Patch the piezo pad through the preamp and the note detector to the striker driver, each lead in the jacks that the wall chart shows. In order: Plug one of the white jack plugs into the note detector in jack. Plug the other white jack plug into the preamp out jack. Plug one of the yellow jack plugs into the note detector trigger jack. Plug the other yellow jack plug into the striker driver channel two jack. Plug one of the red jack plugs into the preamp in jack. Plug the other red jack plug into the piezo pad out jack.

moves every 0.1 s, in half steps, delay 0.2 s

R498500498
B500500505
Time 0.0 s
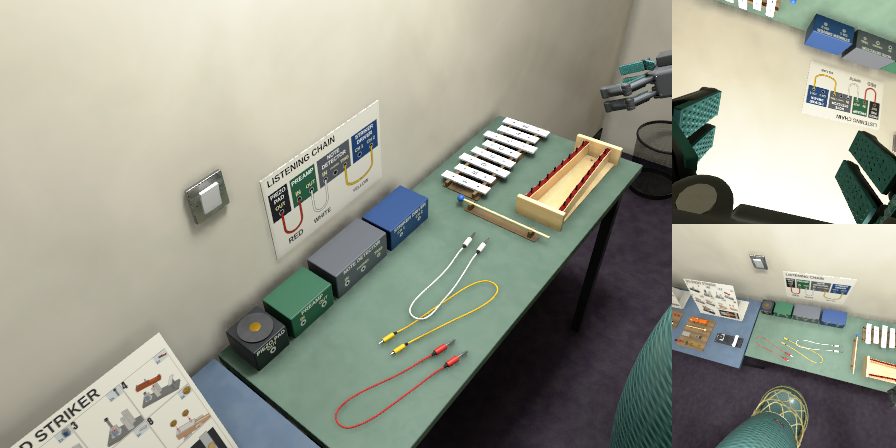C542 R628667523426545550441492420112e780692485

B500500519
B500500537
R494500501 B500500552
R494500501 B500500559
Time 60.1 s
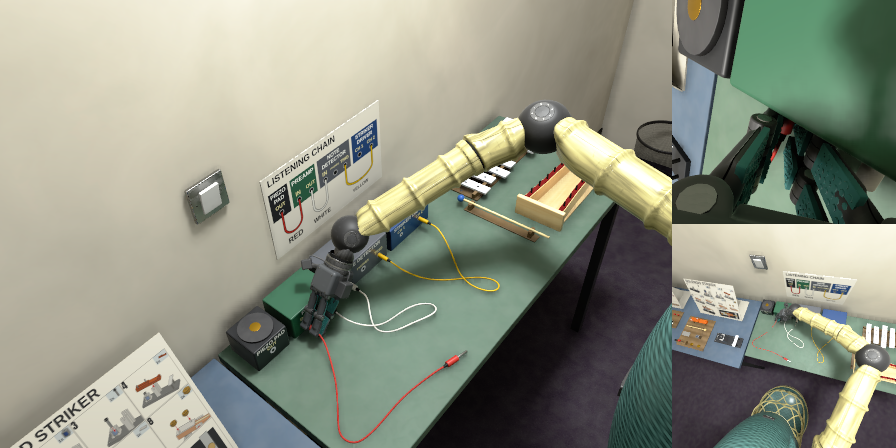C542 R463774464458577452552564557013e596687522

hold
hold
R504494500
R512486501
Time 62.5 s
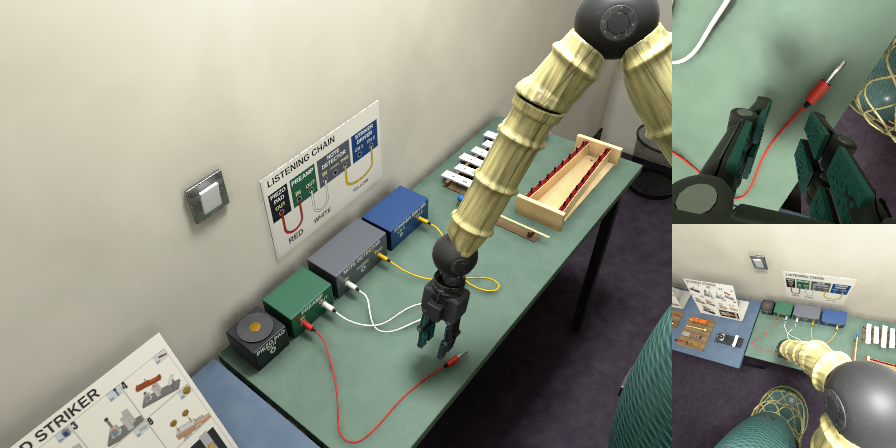C542 R534766440489599489572500431036e591601455

R506518497511518489500
hold
R500502500
R500500498
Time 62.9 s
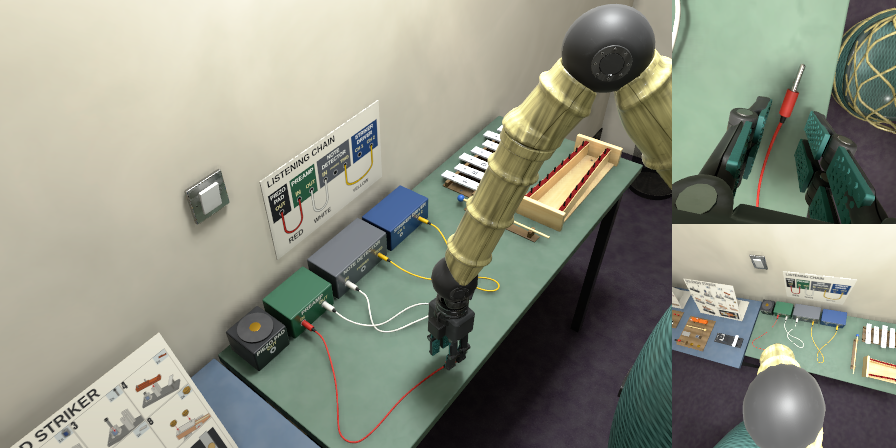C542 R537771439500600500557500418036e583602439

hold
hold
R500516500500502500488
R500530500500504500500
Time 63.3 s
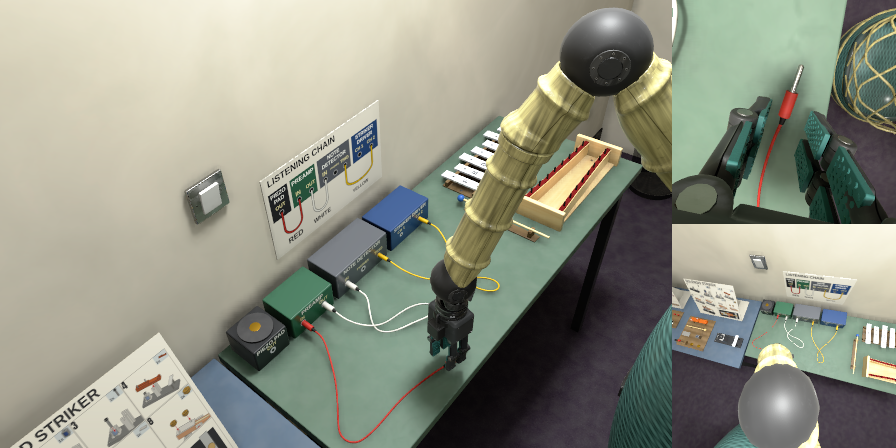C542 R537771438500600500558500418036e583602439

R500538498500504500500
R498534500e475526507
R500526500e481520510
R502516500
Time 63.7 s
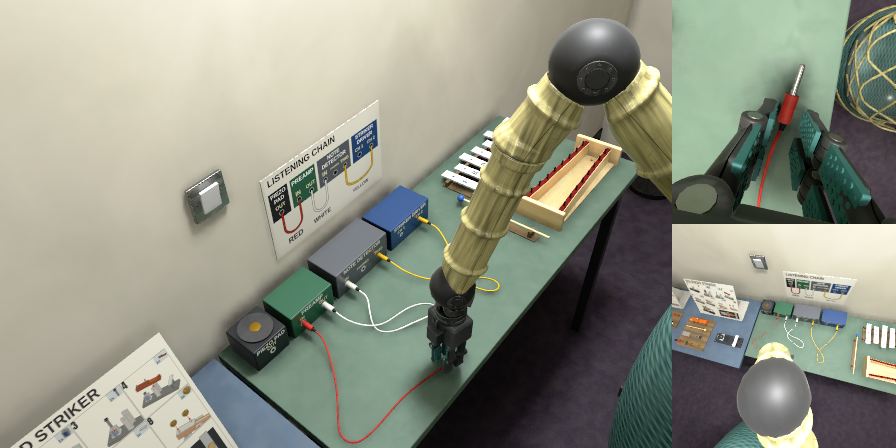C542 R537777438500600500556500417024e577607439

hold
R500502500
R500500500500500500476
hold
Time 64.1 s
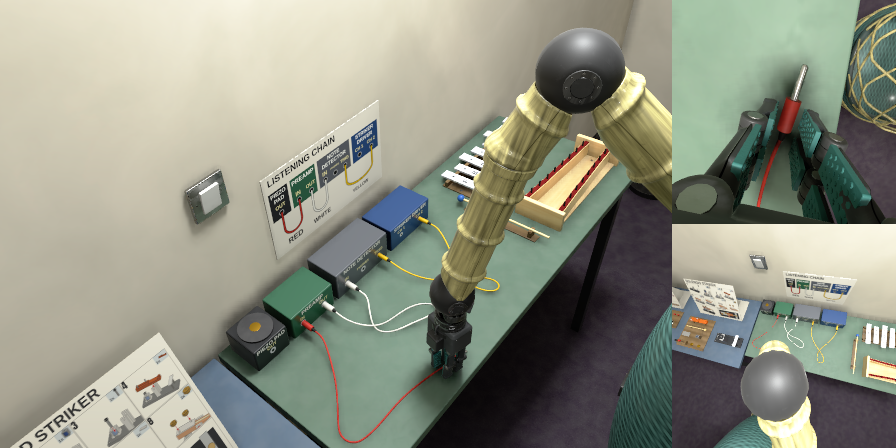C542 R537780438500600500556500417024e576609440

hold
hold
hold
hold
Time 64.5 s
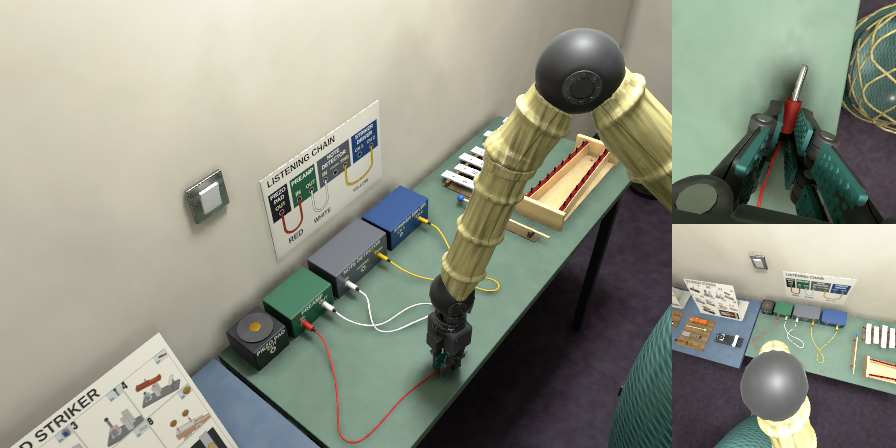C542 R537780438500600500556500417013e576609440

R498480500499496506500
R492458499495490513500
R477438497493480523500
R457434495490470533500
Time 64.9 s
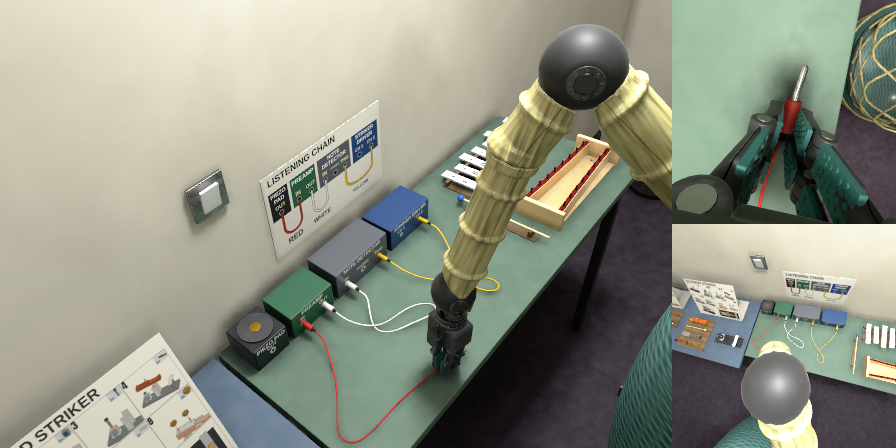C542 R536776438495600499559502419013e580605442

R431438494490460537500
R411448494491454539500
R397462494492452537500
R393474497496450537500
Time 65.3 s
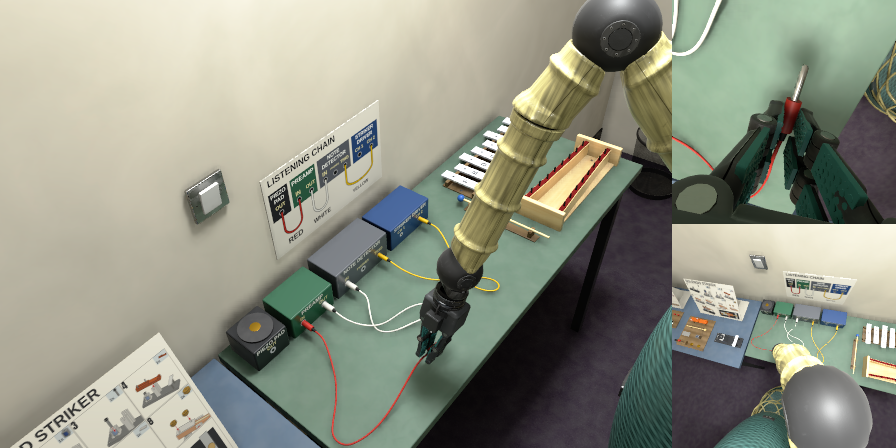C542 R522763437472595487577514438013e593602459

R391486497500448534500
R391494495502446534500e499600625
R389504497506446532500e492620624
R389512501509448529500e485632611
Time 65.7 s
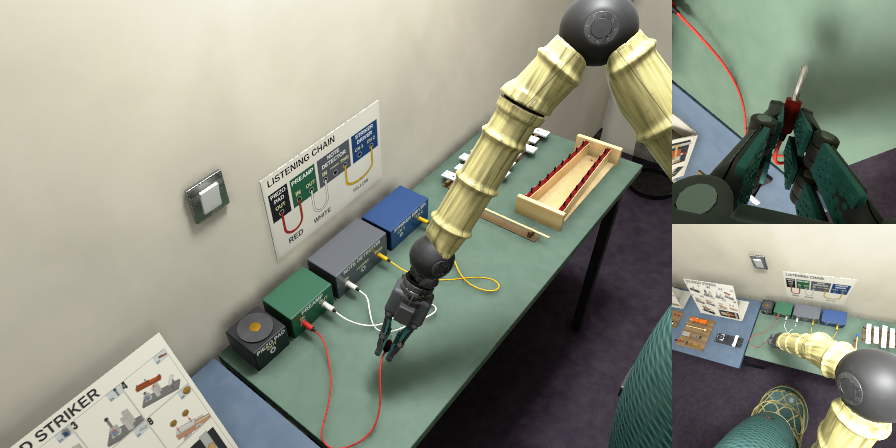C542 R499759435457586472589535471013e594617484

R390518503511448529500e474636586
R390524503513446529500e465632561
R396534504517446526500e461636547
R406542507519448526500e465644540
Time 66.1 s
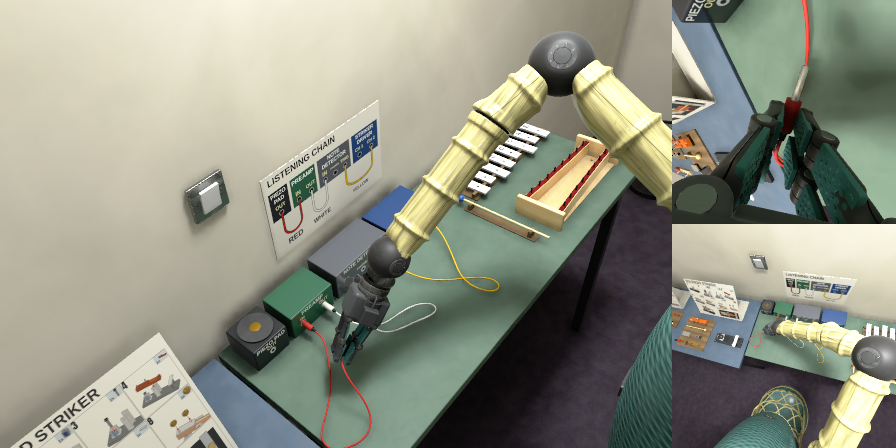C542 R475762436454579460584554510013e589646503

R425546511519448526500e474644535
R443548513519450526500
R465540510515460520500
R483530506510474513500
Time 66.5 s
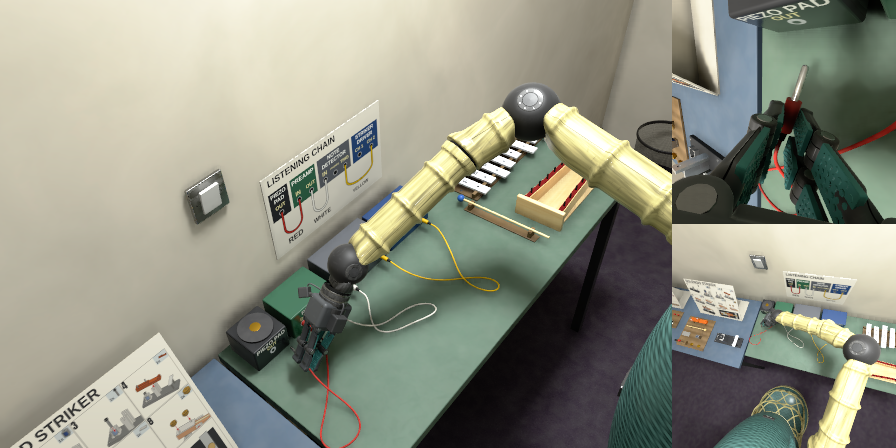C542 R458771438456577454561564547013e583675510

R494516501507488505500
R500506498502496502500
R502500498
hold
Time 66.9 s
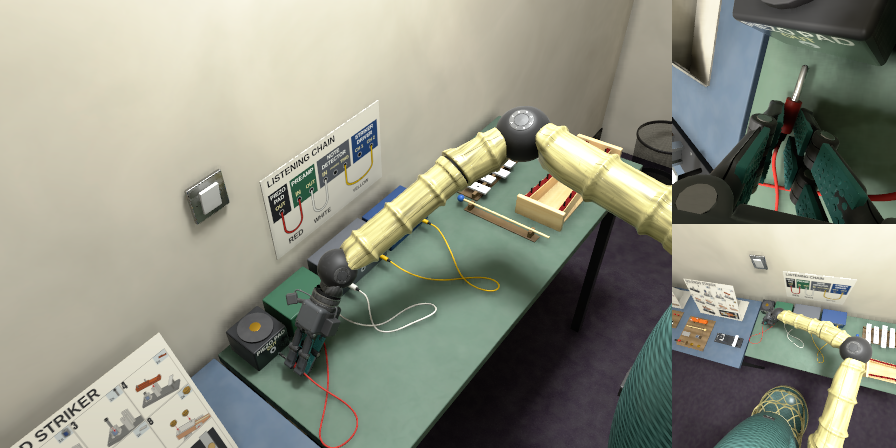C542 R456775439457576452551565557013e582683511

R500500500
hold
hold
R500500496
hold
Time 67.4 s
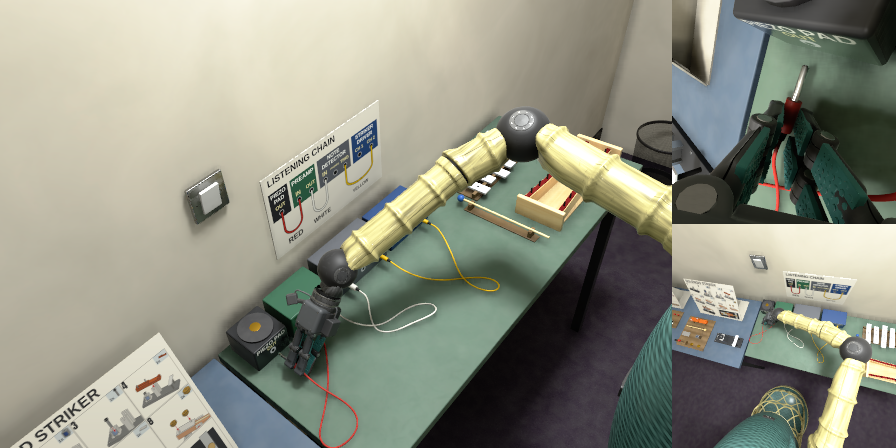C542 R456775439457576452551565557013e582683511

hold
R500500500
hold
R496500502
R489500507
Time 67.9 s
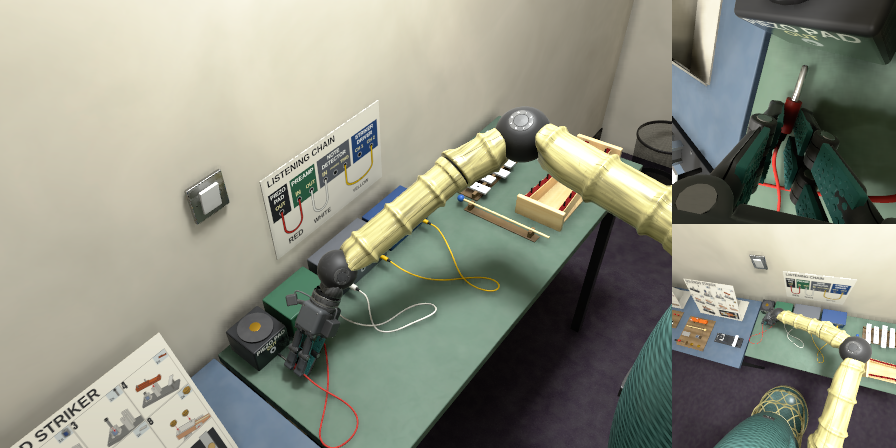C542 R456775438457576452551565557013e582683511

R483498512
R484498514
R485498512500502500500
R486498514
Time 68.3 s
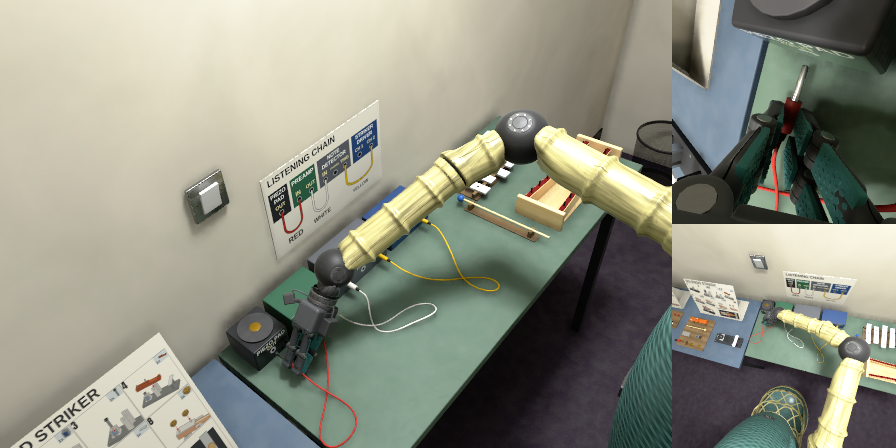C542 R453775440457576451551565557013e581685511

R484498516e494516499
R484502516
R488502514
R488500514
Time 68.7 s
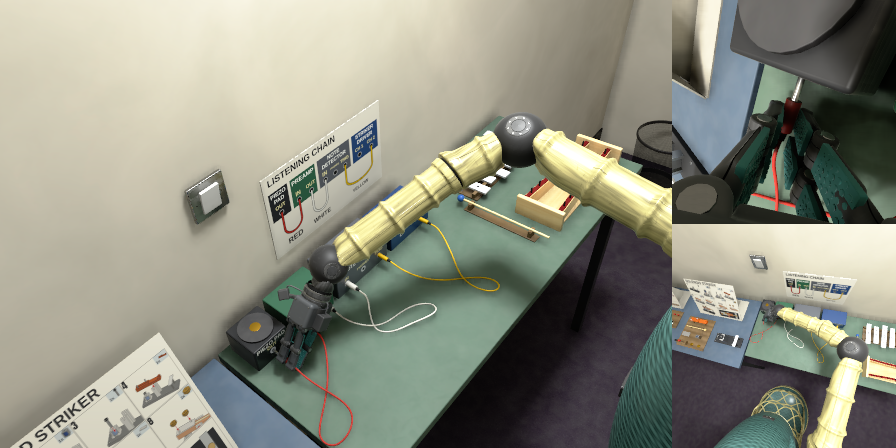C542 R450775443457576452551565557013e580688510

R486500514
R484500516
R482500518
R480502520
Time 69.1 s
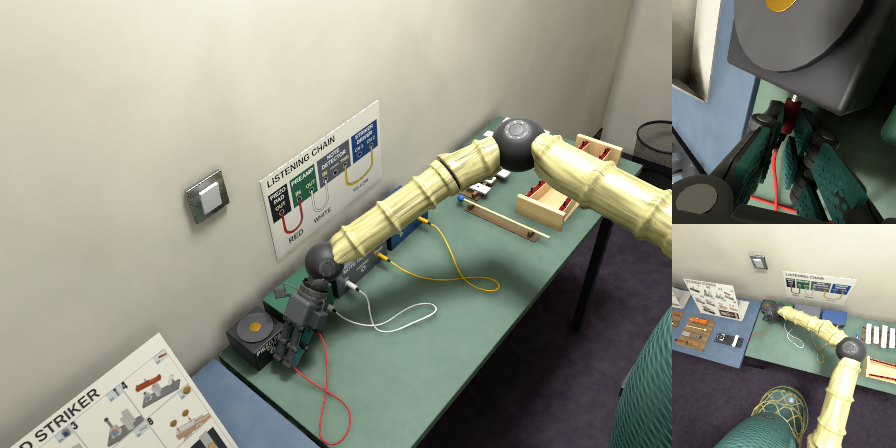C542 R449775444458576451551565557013e579690510

R484502518
R488502514
hold
hold
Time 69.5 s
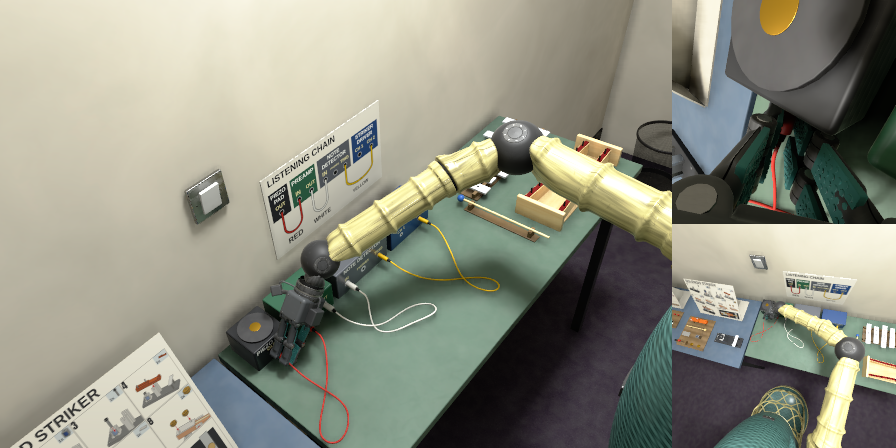C542 R447775446458576450551565556013e579691510

R498500504
R502500500
R504500500
R504500500
